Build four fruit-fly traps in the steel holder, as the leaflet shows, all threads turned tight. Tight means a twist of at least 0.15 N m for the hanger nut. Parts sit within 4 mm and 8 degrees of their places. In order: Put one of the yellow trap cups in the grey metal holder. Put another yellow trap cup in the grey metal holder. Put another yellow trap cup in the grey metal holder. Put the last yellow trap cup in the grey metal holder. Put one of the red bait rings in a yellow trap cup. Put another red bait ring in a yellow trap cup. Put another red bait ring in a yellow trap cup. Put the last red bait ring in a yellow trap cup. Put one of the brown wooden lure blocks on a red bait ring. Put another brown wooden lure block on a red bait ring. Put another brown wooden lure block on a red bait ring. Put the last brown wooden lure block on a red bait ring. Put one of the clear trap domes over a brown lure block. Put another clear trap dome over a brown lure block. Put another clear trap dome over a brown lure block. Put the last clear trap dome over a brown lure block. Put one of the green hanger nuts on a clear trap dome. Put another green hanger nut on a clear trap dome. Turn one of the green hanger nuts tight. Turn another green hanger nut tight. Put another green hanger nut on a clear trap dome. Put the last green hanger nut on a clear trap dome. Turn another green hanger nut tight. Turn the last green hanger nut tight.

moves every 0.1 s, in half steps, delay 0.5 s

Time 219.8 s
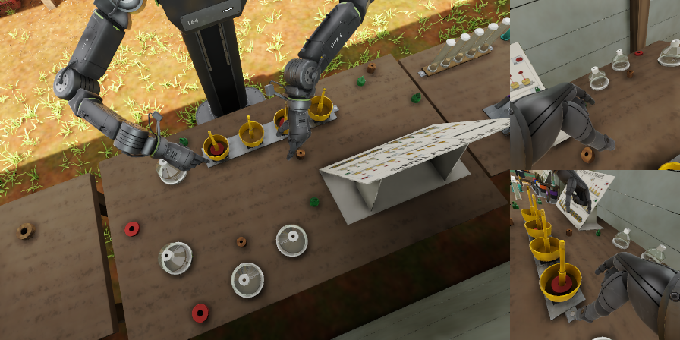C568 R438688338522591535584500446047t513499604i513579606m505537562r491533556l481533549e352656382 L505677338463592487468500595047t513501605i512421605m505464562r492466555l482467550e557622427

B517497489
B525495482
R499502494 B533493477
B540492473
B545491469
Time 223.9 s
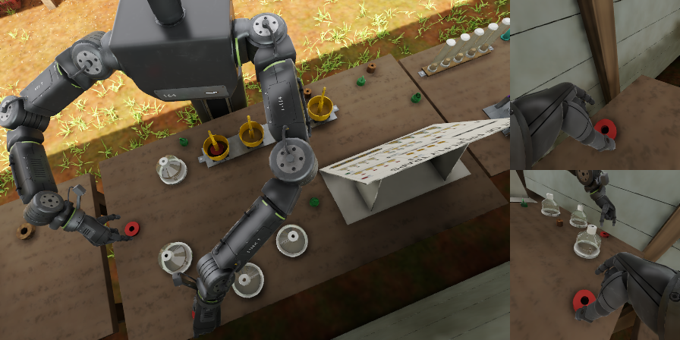C568 R385697284532591526563500422047t513499604i513579606m505537562r491533556l481533549e322652356 L445697226458591497493500600047t513501605i512420605m505464562r492466555l482467550e509636307

R501542506501500498500t500505500i500496500 L499540504499502502500t500497500i500504500
R502548504t500505500i500496500 L499546504t500497500i500504500
R502546504t500505500i500496500 L499544504i500504500
R502538504i500496500 L500536503t500498500i500504500
R502524504t500504500i500496500 L500524503t500498500i500504500
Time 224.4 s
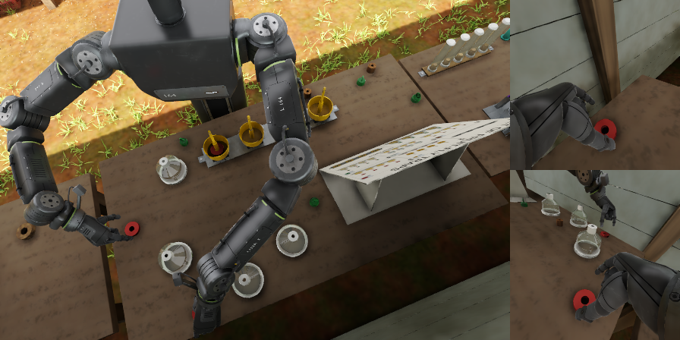C568 R385699284532591527563500422042t513502604i513576606m505537562r491533556l482533550e322653356 L445699226458591497493500600043t512499605i513423605m505464562r492466555l482467550e508637307

R500514503t500503500i500496500 L502514504t500498500i500504500
Rt500504500i500496500 Lt500498500i500505500
Rt500504500i500496500 Lt500498500i500505500
Rt500504500i500495500 Lt500498500i500505500
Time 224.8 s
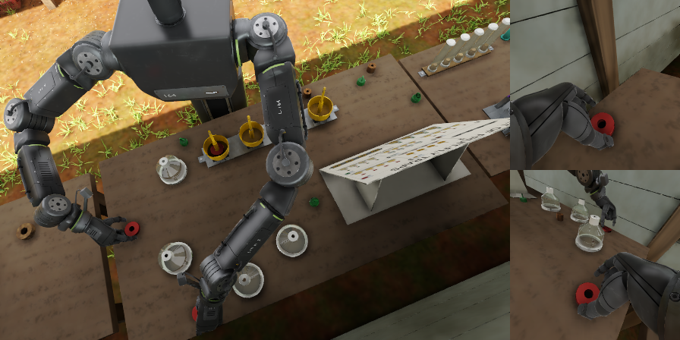C568 R385706285533590527563500422035t513507604i513572606m505537562r491533556l482533550e324656357 L445706227457590497494500600038t513497605i513427605m505464562r492466555l482467550e506642308

Rt500504500i500495500 Lt500498500i500505500
Rt500504500i500495500 Lt500497500i500505500
Rt500502500i500497500 Lt500497500i500506500
Rt500506500i500493499m500500499r500501498l500500499 Lt500497500i500506500
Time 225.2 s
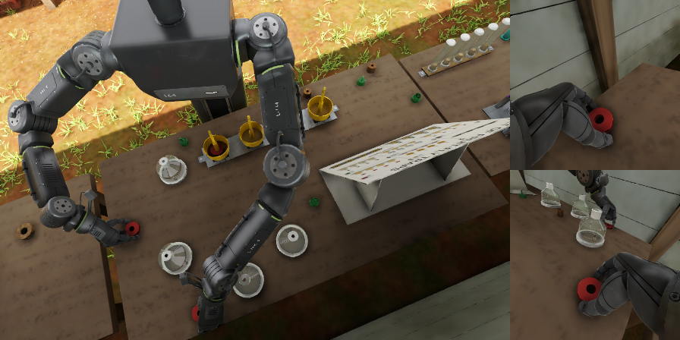C568 R384708285533590527563500422030t513510604i513568606m505537562r491533556l482533550e324657357 L445708227457590497493500600033t513494605i513433605m505464562r492466555l482467550e505643308

Rt500507499i500492498m500500497r500500497l501500498 Lt500499499i500503499
Rt500509499i501491499 Lt500494499i501506498m500500499r500500499l500500499
Ri501492499m500500497r500500498l501500498 Lt500492499i501507498m500500497r500500497l500500498
Rm500500497r500500498l500500498 Lt501491500i501508499
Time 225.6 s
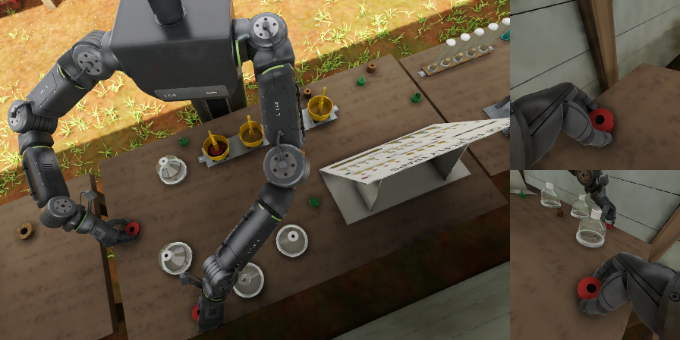C568 R385708285533590527563500422026t513512605i513565606m505537562r491533556l482533550e324657357 L445708227457590497493500600028t513492605i513439606m505464562r492466555l482467550e505644308

Rr500500498l500500498 Lm500500497l500500498
Rt500508499i501493499m500500497r500500498l500500498 Lm500500497r500500498l500500498
Ri501492499r500500498 Lr500500498
Rm500500498l500501499
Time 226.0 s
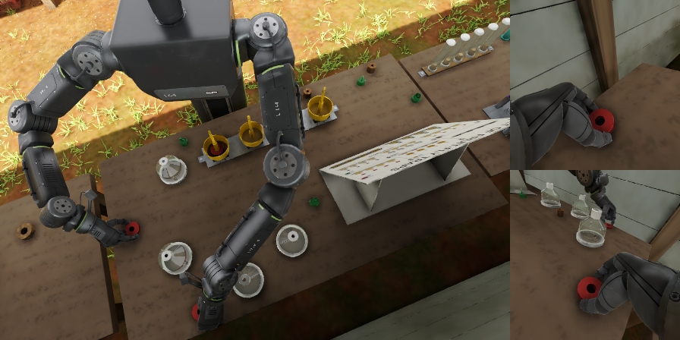C568 R384708285533590527563500422025t513513605i513564605m505537559r491533553l483533548e324657357 L445708227458590497493500600027t513492604i513440605m505464562r492466555l482467549e505644308

Ri500493499r500501499 Lt500492499m500500498r500500498l500499498
R503498502r500501499l500501499 L502496501
R503486502t499506499i500494499m500500501r500501499 L502484504
R506472502t500505499i501495499r500501500 L505468506500502500500m500499498r499499499l500499499
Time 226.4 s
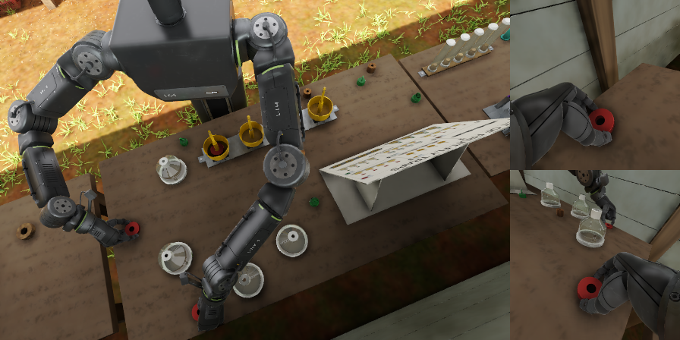C568 R384708285533590527563500422025t513513605i513564605m505537555r492533550l482533545e324657357 L445708227458590497493500600027t513491605i513440606m505463557r492466551l482467546e505644308

R514450500m500500502l500500501 L514442515500506500500e537460499
R527432500t500506500 L528422527500510500500e559446500
R550420498498496499500i500495500r500500501 L545408544500518500500
R571418496498494499500 L561406560500526500500t500492500r500499499
R585416494500492500500 L574408569500534500500
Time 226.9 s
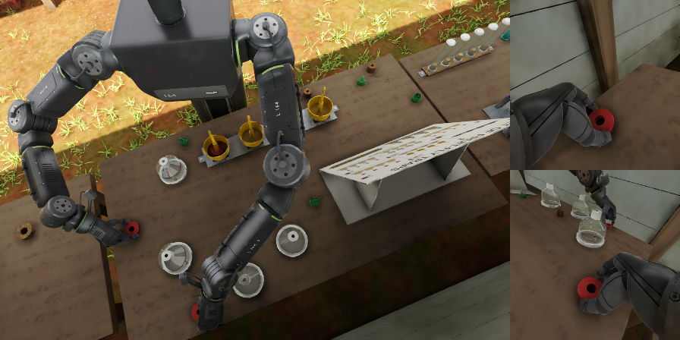C568 R385706285533590527563500422025t512512604i513564605m505537555r492535549l482534545e324656357 L445705227457590497494500600027t513491604i513440606m505463554r492466549l482465544e506642308

R589416492500490500500t501506499i501494499 L579414575502538501500
R581420489500488500500t501507499i501493499 L576420573502540501500
R570426491500488500500t501508499i501492499m500500499r500500499 L568428567502538501500
R553436491500488500500t500505499i500495499 L556438556502532501500
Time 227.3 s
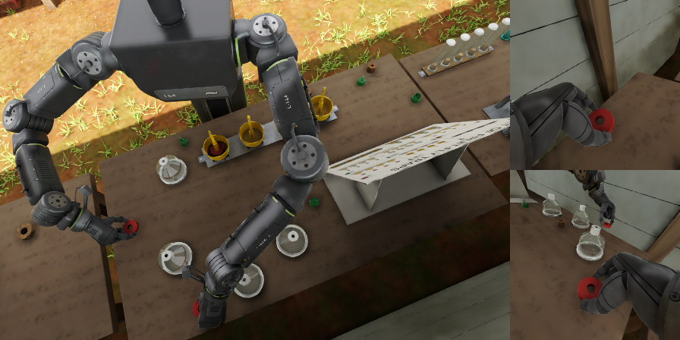C568 R392695284533591527564500423025t512513605i513564606m505537557r492535550l482534546e324655353 L451693232458591500502501600027t513491604i513440606m505462554r491465549l482465544e520633309

R539444493498490499500m500499500e527490455 L542448544502528501500
R526458494498492499500m500500501r500500501e517488468 L530460533502522501500
R517470497498494499500e509484477 L521472522503516500500
R510484500e505488486 L512484514
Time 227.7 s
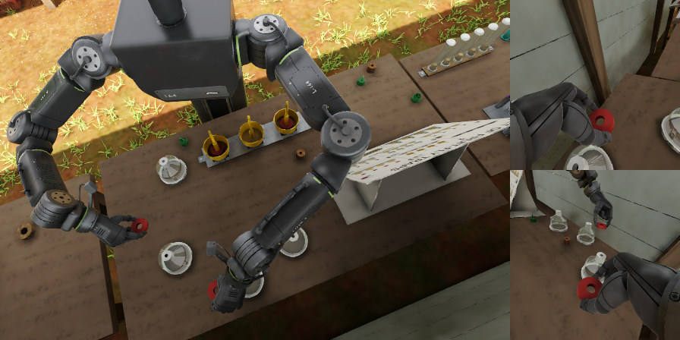C568 R406680282530591530569500428025t513513605i513564605m505537556r492535550l482534546e330656343 L465678245459591510525501597027t513491605i513441606m505462554r491465548l482465544e537626318

L507492507500504500500
hold
R499498502
hold
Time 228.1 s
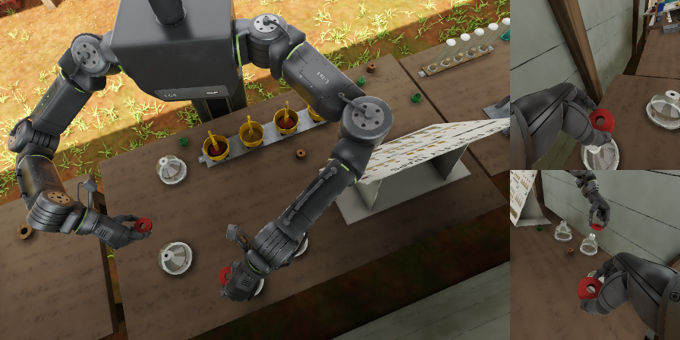C568 R411673280529591530573500431025t513513604i513564605m505537557r492535551l482534546e333654337 L470672250460591515537500593027t513491605i513441606m505462554r491465548l482465544e544625322

hold
hold
L499498502
hold
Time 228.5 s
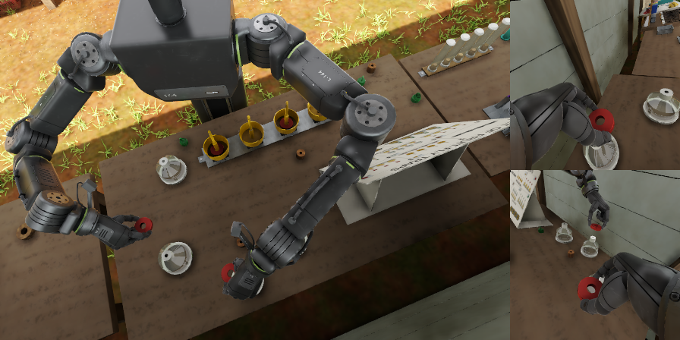C568 R411673280529591530573499432025t513513604i513564605m505537557r492535551l482534546e333653336 L471671250460590516538500593027t513491605i513441606m505462554r491465548l482465544e545625323

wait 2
B498500503
B491500512
R499498504 L499498504 B482500524
R500496510500500500500 B473499536
B465498547
B458497557
B452497565
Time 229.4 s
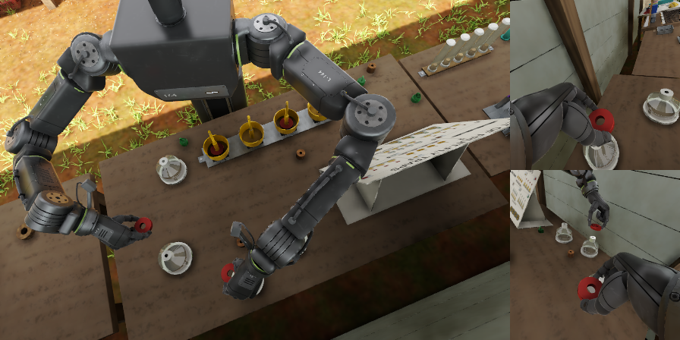C568 R412673280529591531573499432025t512513604i513564605m505537557r492535551l482534546e334653336 L471671251460590516537500593027t513491605i513441606m505462554r491465548l482465544e546625326

B448497571
B446496574
B446496575
B446496575
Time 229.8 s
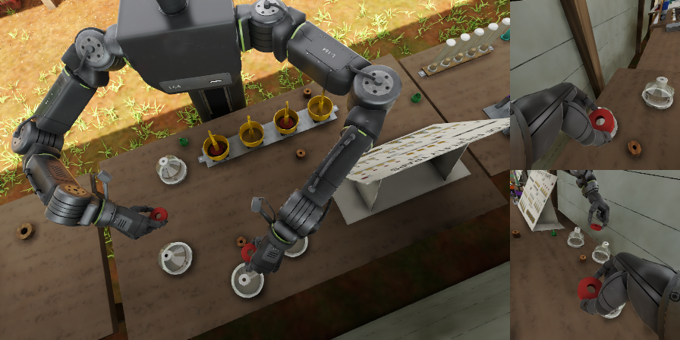C568 R425673291525591534581499442025t512513604i513564605m505537557r492535551l482534546e342653337 L488671269459590511525500597027t513491605i513441606m505462554r491465548l482465544e553624356

B448496572
B452496566
B457497558
B464498549
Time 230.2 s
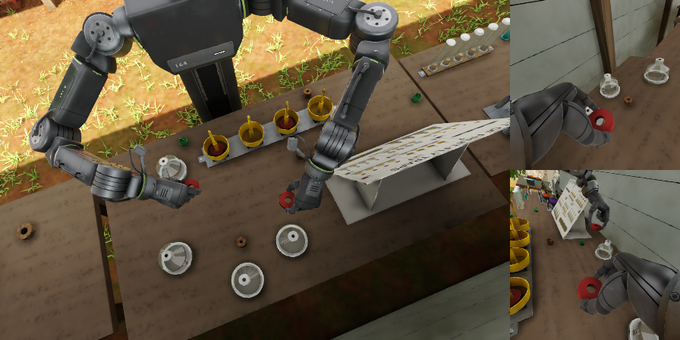C568 R446673313517591539592500461025t512513604i513564605m505537557r492535551l482534546e355653339 L512671305457590501504500600027t513491605i513441606m505462554r491465548l482465544e557625405

R500500497 B472499539
B481500527
B490500514
hold
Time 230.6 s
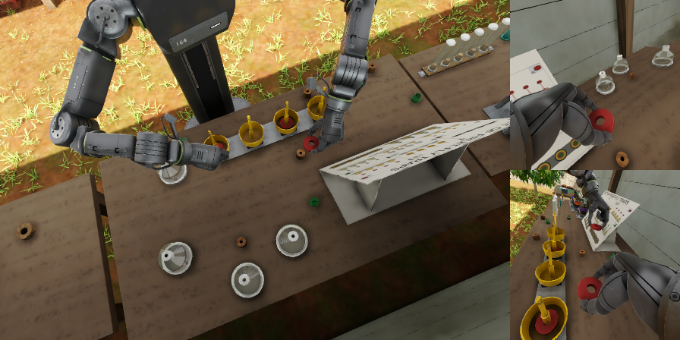C568 R461673340508591542599500483025t512513604i513564605m505537557r492535551l482534546e366653344 L528671348458590491480501598027t513491605i513441606m505462554r491465548l482465544e550625449

hold
hold
hold
hold
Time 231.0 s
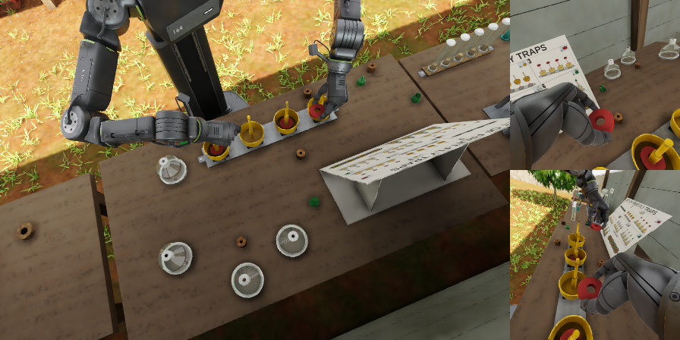C568 R466673351504591542600499492025t512513604i513564605m505537557r492535551l482534546e371653346 L531671364459590488472501596027t513491605i513441606m505462554r491465548l482465544e544625467

R504486512500496500500 L499490519500504500500
R512476521500490500500e522486489 L503484534500510500500
R531464536500482500500e545474481 L512474560500518500500
R549456549500478500500e563464476 L521468581500522500500
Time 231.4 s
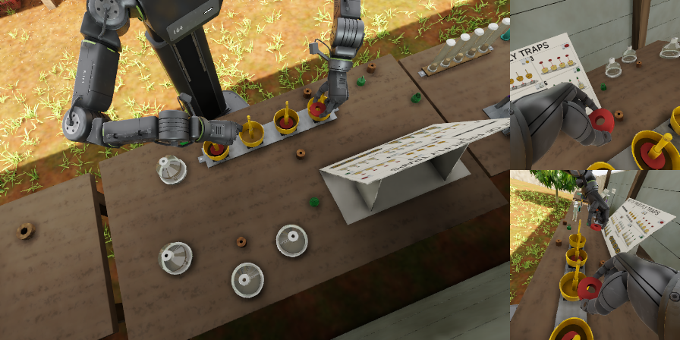C568 R466673350504590543600500492025t512513604i513564605m505537557r492535551l482534546e370653346 L531671364459590488472500596027t513491605i513441606m505462554r491465548l482465544e544625467

R561462552500476500500e575464477 L528470588500522500500
R560476547500480500500e573470483 L530480582500520500500
R543496533500486500500e553484491 L522496559500514500500
R526510518500492500500 L512508535502510501500
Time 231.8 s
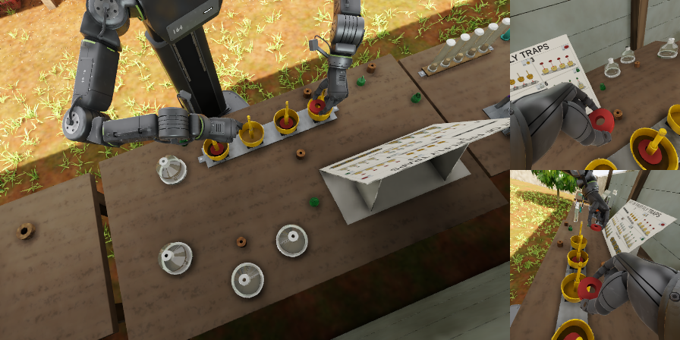C568 R467671352503590543600499495025t512513604i513564605m505537557r492535551l482534546e373651345 L531670367459591489475500597027t513491605i513441606m505462554r491465548l482465544e545624471

L503510517
Lt501492499
R499502502
hold
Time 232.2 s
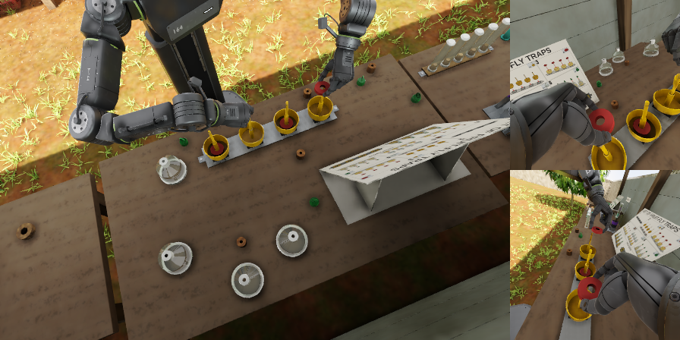C568 R477665360497590543600500508025t512513604i513564605m505537557r492535551l482534546e384646342 L536665381458591494487501599027t513491605i513441606m505462554r491465548l482465544e546625482

hold
Rt501506500
hold
hold
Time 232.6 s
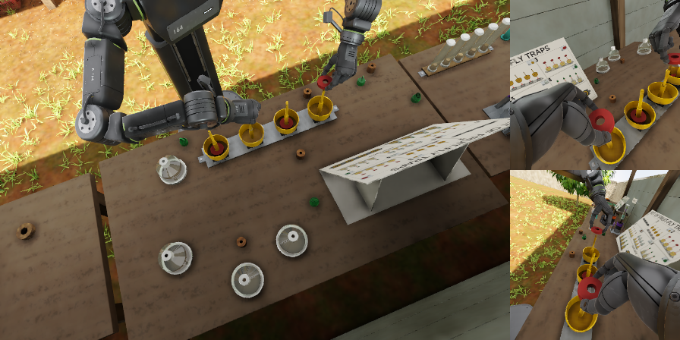C568 R479667362496590543599500510025t512513604i513564605m505537557r492535551l482534546e386647342 L537667384458591496490500599027t513491604i513440606m505462554r491465548l482465544e546626484

hold
hold
L497498500
hold
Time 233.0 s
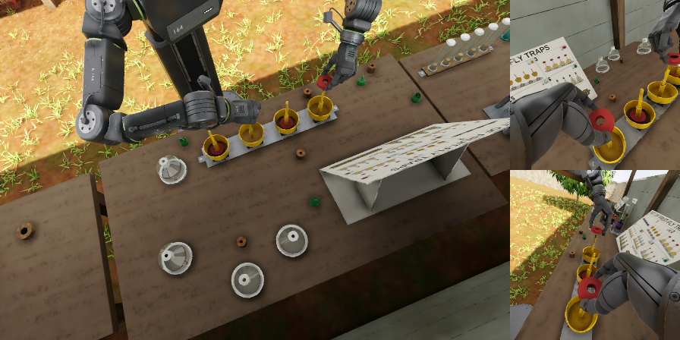C568 R479667362496590543599500510025t513513604i513564605m505537557r492535551l482534546e386647342 L537667384458590496490500599027t513491604i513440606m505462554r491465548l482465544e546626484

hold
R500510500499500502500 L500510497497500498500
R501524498498500503500 L501524496
R501546498 L501546496497500498500
R500566500 L501564498
R497582500 L500580500
R497588500 L499588502
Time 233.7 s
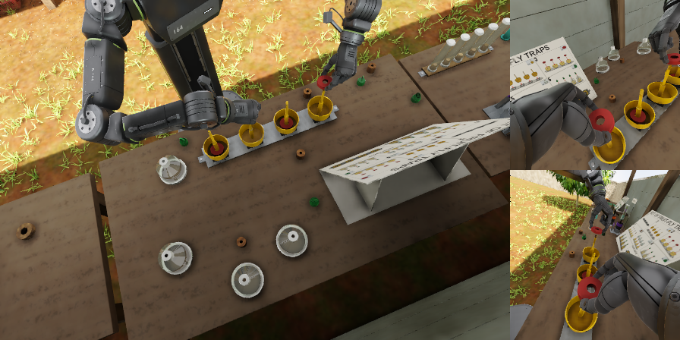C568 R479667362496590542599500510025t513513605i513564605m505537557r492535551l482534546e386647342 L537667384458591495490500599027t513491604i513440606m505462554r491465548l482465544e546626483

R497578500 L497578500e496532488
R499566502 L497566500e496526488
R498560503 L497560500e496522488
R498560503 L499560502
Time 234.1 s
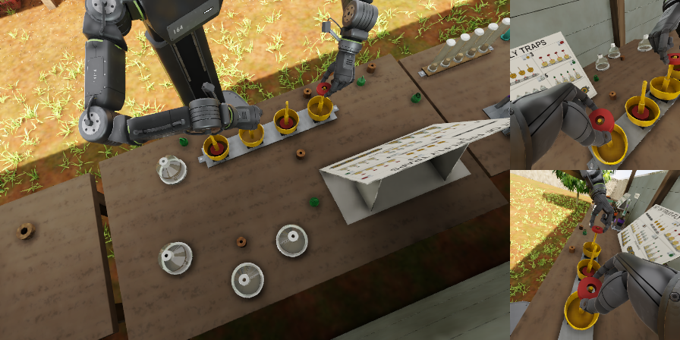C568 R479677361494591542599502510025t513513605i513564605m505537557r492535551l482534546e386651343 L538677383459591494490502599027t513491604i513440606m505462554r491465548l482465544e546630483

R497552500 L499554502
R499542502 L499540502
R499526502 L497526500
R499514502
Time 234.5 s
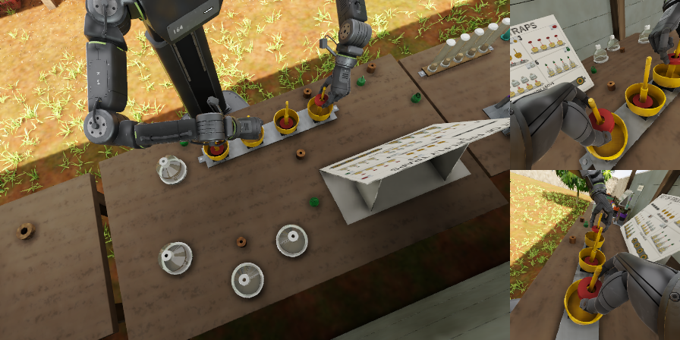C568 R479691361494591542599502510025t513513605i513564605m505537557r492535551l482534546e385656345 L538691383459591494490502599027t513491604i513440606m505462554r491465548l482465544e545635481

L499506502
hold
hold
hold
